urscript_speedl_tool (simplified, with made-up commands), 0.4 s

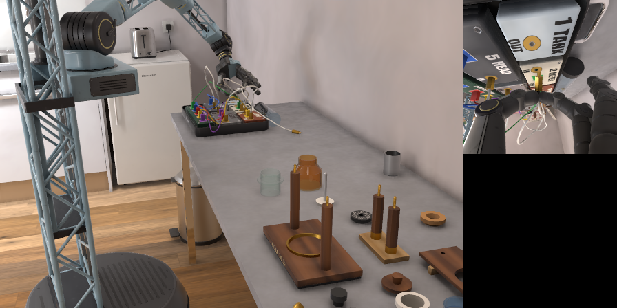R 5 496 2193, 23 71 -66, 97 -18 15, 0, tips 0 -13 159, 30 97 175, 0 6 162, -30 97 175. Base. Camera 599, -1 33 94, 100 3 0

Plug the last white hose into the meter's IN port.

speedl(in_tool([-0.012, -0.007, 0.007, 0.00, 0.00, 0.00]), a=5)
rq_move(255)
set_thumb([0.000, 0.000, 0.000])
set_index([0.000, 0.000, 0.000])
set_middle([0.000, 0.000, 0.000])
set_ring([0.000, 0.000, 0.000])
set_base([0.000, 0.000, 0.000])
